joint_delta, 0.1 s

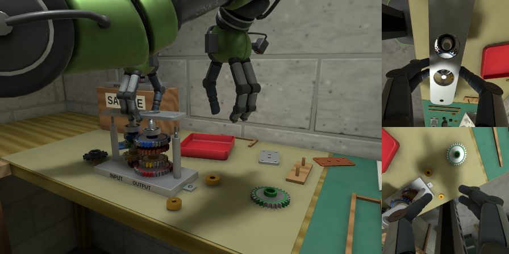R joints 20 -4 118 42 -105 109, 432 -274 187, 0 0 -100, -42 -91 0, 51, tips 0 -34 145, 12 33 147, -12 33 147. L joints -45 4 105 -25 -79 -136, 432 -71 161, -2 -4 -100, 100 0 -2, 49, tips 0 32 144, 12 -34 146, -12 -34 146. Torso joints 792. Base. Camera -14 -484 286, 81 53 -26, 54 -84 -2

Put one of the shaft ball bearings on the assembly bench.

R452484514485537542501t500500500i500500500m500500500 L517499556511449467485t500465486i500530491m500531490 B500500500
